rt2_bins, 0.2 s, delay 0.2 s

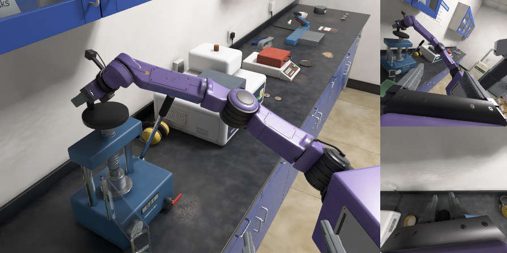R 705 -619 478, 66 -45 -60, -56 -83 0, 26. L 392 85 612, -28 -95 -14, -93 24 26, 94. Camera 593 342 1003, -19 -80 -57, -97 23 1

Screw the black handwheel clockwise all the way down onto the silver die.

0 102 135 127 128 128 128 195 128 127 128 128 128 128 0
